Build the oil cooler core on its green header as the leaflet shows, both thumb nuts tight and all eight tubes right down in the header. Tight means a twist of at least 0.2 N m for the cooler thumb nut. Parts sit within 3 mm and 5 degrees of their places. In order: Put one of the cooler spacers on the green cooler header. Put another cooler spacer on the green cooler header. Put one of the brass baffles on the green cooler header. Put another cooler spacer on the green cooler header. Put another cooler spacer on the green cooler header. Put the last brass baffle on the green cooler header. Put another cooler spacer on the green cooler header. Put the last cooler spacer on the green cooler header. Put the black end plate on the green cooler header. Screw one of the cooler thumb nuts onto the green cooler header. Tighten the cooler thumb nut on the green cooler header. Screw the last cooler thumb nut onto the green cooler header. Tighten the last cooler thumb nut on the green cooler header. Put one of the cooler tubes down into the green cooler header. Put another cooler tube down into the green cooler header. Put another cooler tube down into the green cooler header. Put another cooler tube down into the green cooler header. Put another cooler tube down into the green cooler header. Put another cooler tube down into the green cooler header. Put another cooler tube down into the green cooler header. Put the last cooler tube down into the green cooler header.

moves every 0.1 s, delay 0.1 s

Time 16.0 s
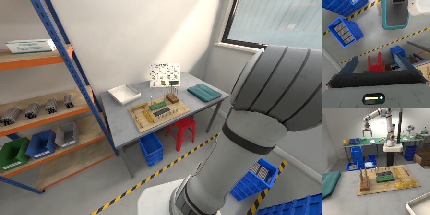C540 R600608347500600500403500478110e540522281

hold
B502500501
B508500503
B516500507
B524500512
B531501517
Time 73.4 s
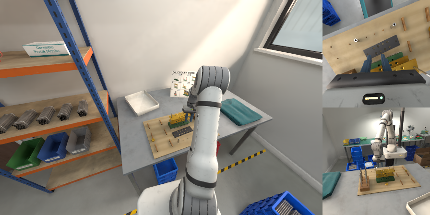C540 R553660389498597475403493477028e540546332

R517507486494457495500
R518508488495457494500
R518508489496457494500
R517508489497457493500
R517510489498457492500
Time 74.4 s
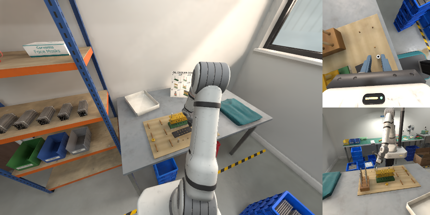C540 R571673378547588509521499402028e537540326

R503522499502485498500
R501519500501493499500
R500514501
R500507500
R500502500
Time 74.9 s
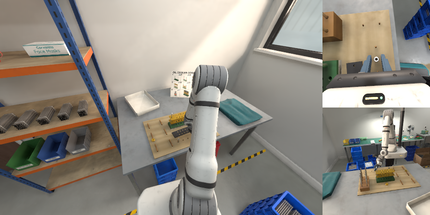C540 R572682377546587517535500406028e539545331

hold
hold
R500500500500500500479
hold
hold
hold
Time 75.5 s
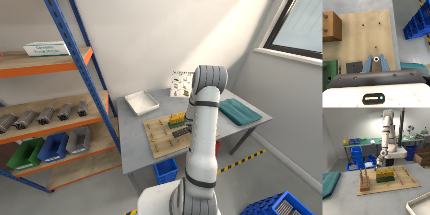C540 R572682377546587517535500406014e539545331

hold
hold
R500499500
R500494500
R500487500
R500476501
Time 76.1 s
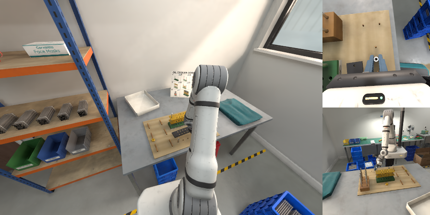C540 R572679377546587517535500406013e538543329

R499466502
R496459508
R493456516
R489460526
R487466533
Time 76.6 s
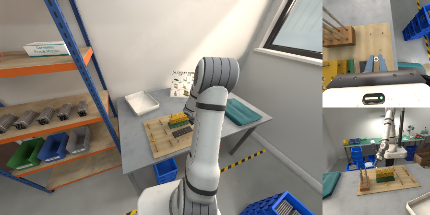C540 R569658385546587518535500406013e534534317

R485469537
R484471538
R484472538
R485472538
R486476534
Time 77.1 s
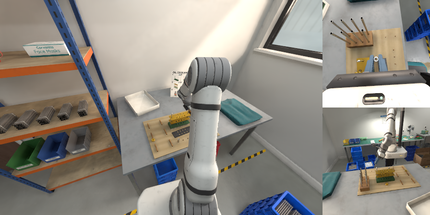C540 R560642405546587517535500406013e530536320

R488483528
R492493519
R496501511
R498503505
hold
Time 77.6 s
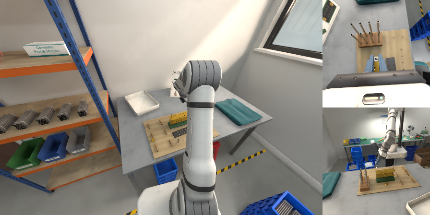C540 R556639415547587518535500406013e529539324

R500500500
hold
hold
R500502500
R500504500
R500506500
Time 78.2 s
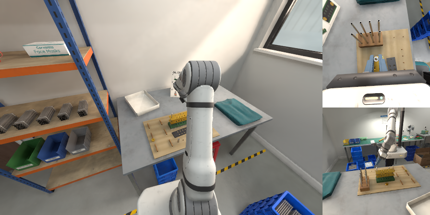C540 R556640415547587518535500406013e529539325

R500509499
R500514499
R500519500
R500524501
R500527500
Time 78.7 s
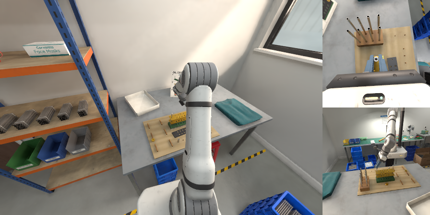C540 R556649415547587517535500406013e529542329

R500521500
R500513500
R500506500
hold
hold
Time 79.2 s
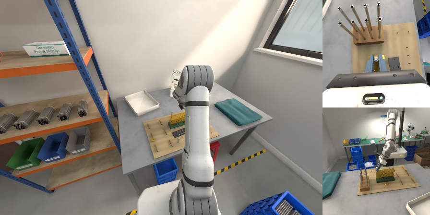C540 R556655415547587518535500406013e529545332

R500500500500500500515
hold
hold
hold
R500499500
R497494499
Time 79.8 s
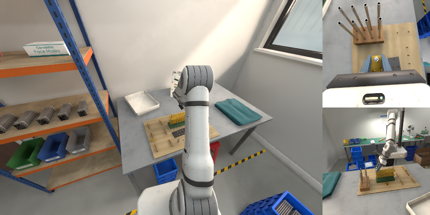C540 R556655415547587518535500406028e529545332

R493487497
R489480494
R486476492
R486484488
R487496482
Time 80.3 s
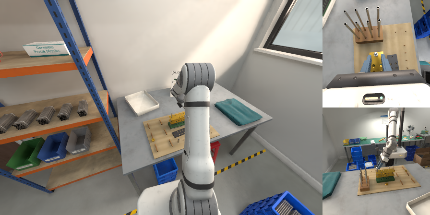C540 R551646412547587518535500406028e526540326

R488509473
R487518465
R485522459
R484525456
R484525455
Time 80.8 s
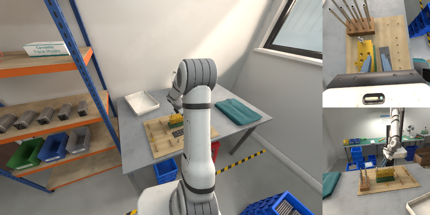C540 R543654394547587518535500406028e522535319

R484526455
R484526456
R485525457
R487524461
R489524468
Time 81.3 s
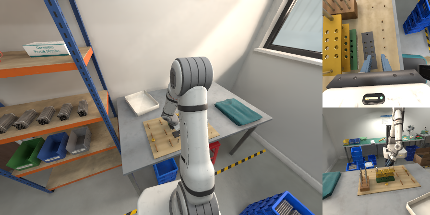C540 R535668370547587518535500406028e517535317

R493525481
R497525492
R499520498
R500514499
R500508500
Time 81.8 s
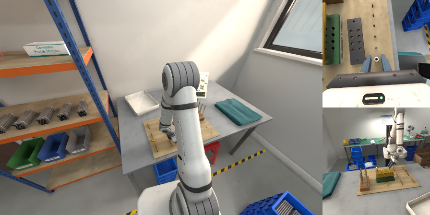C540 R532680363547587517535500406028e513541325

hold
hold
hold
hold
R500500500500499500479
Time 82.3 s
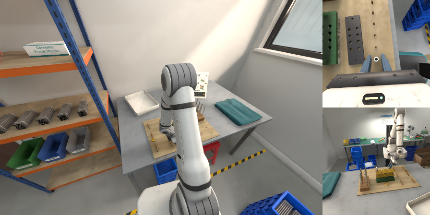C540 R532682363547587517535500406028e512541326

hold
R500499500500500500500
hold
hold
hold
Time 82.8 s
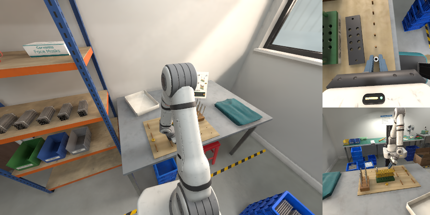C540 R532681363546587517535500406013e512541326

hold
R500495500
R500487500
R500476500
R499466502
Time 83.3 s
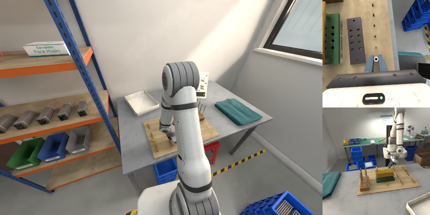C540 R532676363546587517535500406013e514538321

R498459509
R495457517
R492460526
R490465534
R488469538
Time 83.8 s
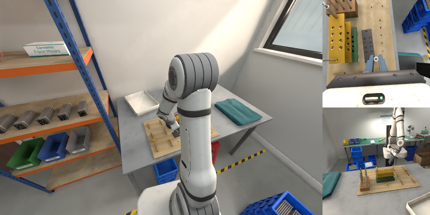C540 R529654374546587517535500406013e517530308

R488471540
R488471540
R488472539
R489477535
R491484529
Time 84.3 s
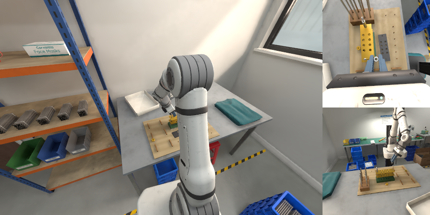C540 R522639395546587517535500406013e515533313

R494493520
R497501512
R499503505
R500501502
hold
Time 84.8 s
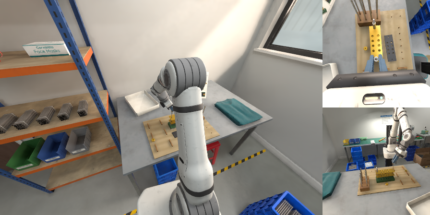C540 R520639401547587518536500407013e514535317

hold
R500502499
R500504499
R500507500
R500509500
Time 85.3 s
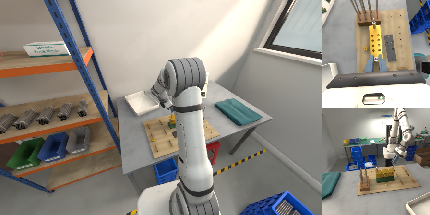C540 R520640401546587518535500406013e514536318

R500515500
R500520500
R500524500
R500526500
R500521499
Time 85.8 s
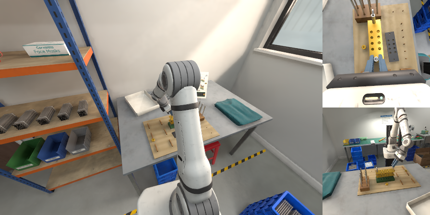C540 R521652401547587518535500407013e512539323

R500513499
R500505500
hold
hold
R500500500500500500515
hold
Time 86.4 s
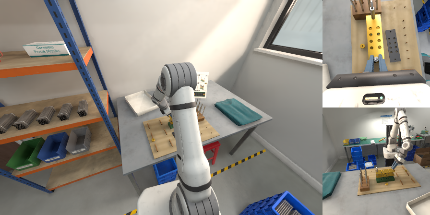C540 R520655401547587518535500406013e512541325

hold
hold
R500499500
R500493500
R500485500500500500540
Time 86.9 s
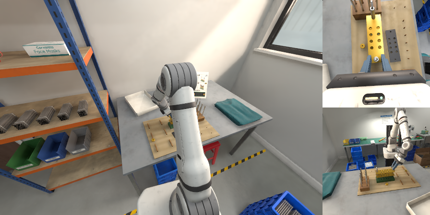C540 R520654401547587518535500406028e512540324

R500474499500500500540
R500465499500500500539
R501467498499500501500
R503475497499500503500
R509489495498500505500
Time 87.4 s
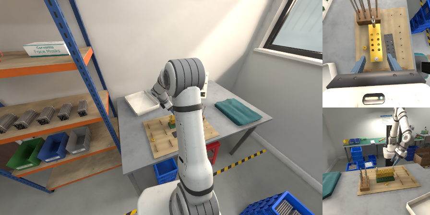C540 R521639401545588517536500407073e515535316

R516503490497499507500
R523516485496498511500
R529523480494498516500
R532527477492498519500
R532528477492498520500
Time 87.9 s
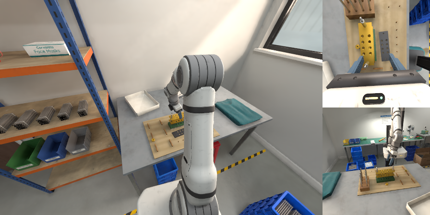C540 R536649391518598508539500408076e525532314

R527527481493498517500
R520527485495498513500
R511533491496499508500
R504539496498500504500
R501542500499500502500
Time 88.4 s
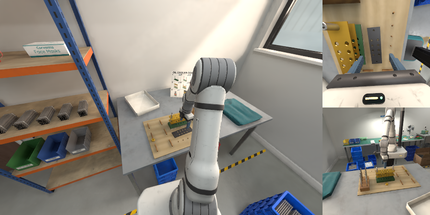C540 R543665385500600500540500408076e535538322

R500541500
R500531500
R500520499
R500509499
hold
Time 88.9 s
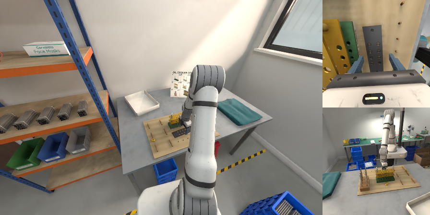C540 R543680385500600500540500408076e537545331

hold
R500503500
R500508500
R500512501
R500513500
R500511500
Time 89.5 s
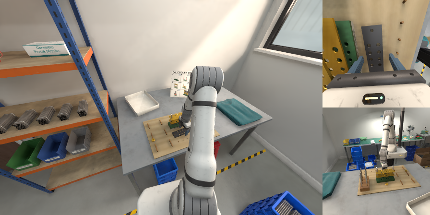C540 R543683385500600500540500408076e537547334

R500508500
hold
hold
R500500499500500500467
hold
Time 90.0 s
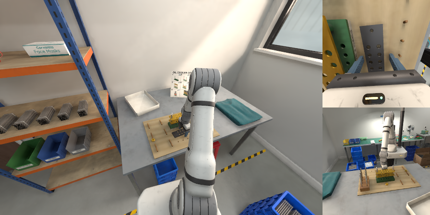C540 R543686385500600500540500408076e537549336

R500500500
hold
hold
hold
hold
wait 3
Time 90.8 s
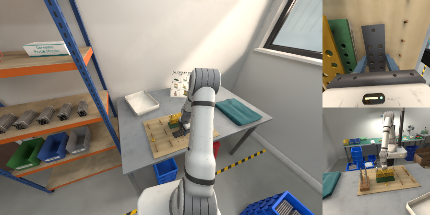C540 R543686385500600500540500408054e537549336

hold
hold
R500494499
R500486499
R500474500
R500463500
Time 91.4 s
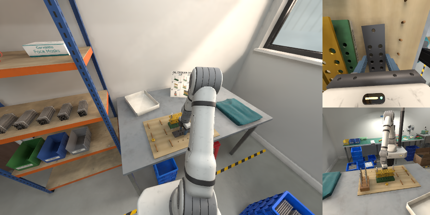C540 R543681385500600500540500408054e537545332

R500454502499501499500
R499450504498501499500
R498449508497501499500
R497450511497502499500
R495454518497502499500
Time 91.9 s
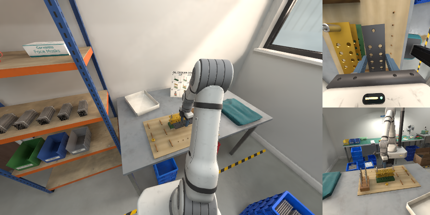C540 R542655388501600496538496408054e534536320

R494459524497502499500
R492468531497501499500
R491477534498501499500
R492488530499501499500
R494498522
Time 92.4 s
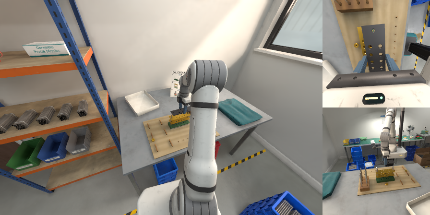C540 R538640404503600491536491407054e532540325

R496506513
R498509506500501500500
R500506502
hold
hold
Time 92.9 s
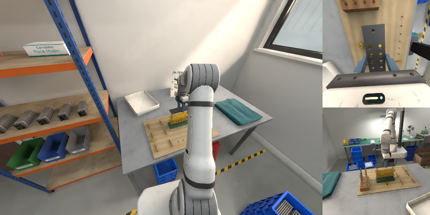C540 R537644408503600491535491407054e531543330

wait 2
R500500499
R500502499
R500504500
R500505500
R500504500
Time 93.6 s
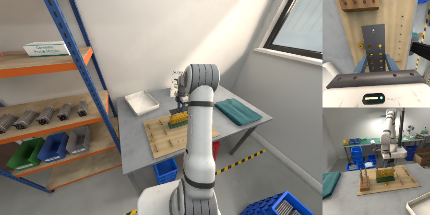C540 R537646407503600491535491407054e531543330

R500504500
R500504500
R500504501
R500504501
R500504500501500501500
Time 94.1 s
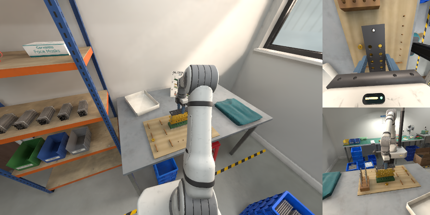C540 R537648408503600491535490407054e532544332

R500504500505500502500
R500502499509500503500
R500499499507500502500
hold
hold
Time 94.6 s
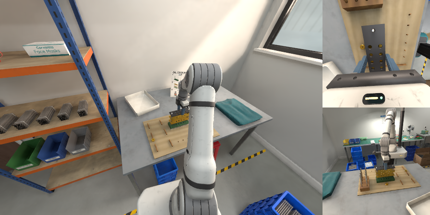C540 R537650407500600500535500406054e532542328

R500500500500500500512
hold
R500499499
hold
hold
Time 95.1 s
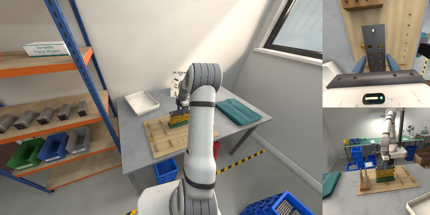C540 R537650407500600500535500406066e532542328

hold
hold
R500495500
R499489501
R497486507
R495488515500500500514
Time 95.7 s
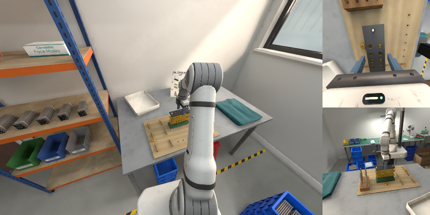C540 R537647408500600500535500406066e532541328

R491493526
R487496535
R486498536
R488501532
R491507523
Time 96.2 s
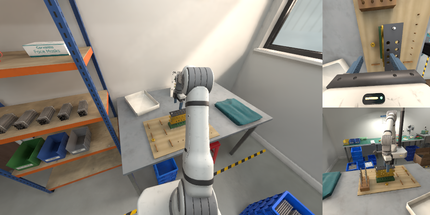C540 R531644424500600500535500406080e529551339

R495515515
R497526508
R499536502
R500544500
R500547500
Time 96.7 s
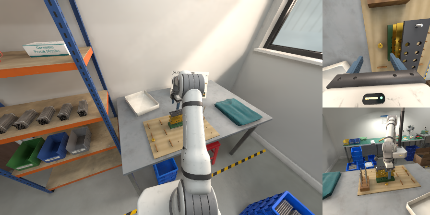C540 R529660430500600500535500406080e529560346

R500545500
R500539499
R500528499
R500517500
R500508500
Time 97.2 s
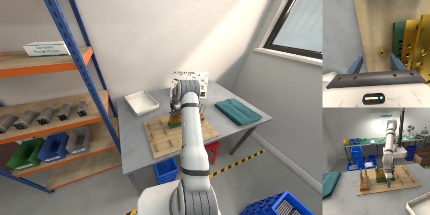C540 R529679429500600500535500406080e529568352

hold
hold
hold
hold
R500507500
R500514500
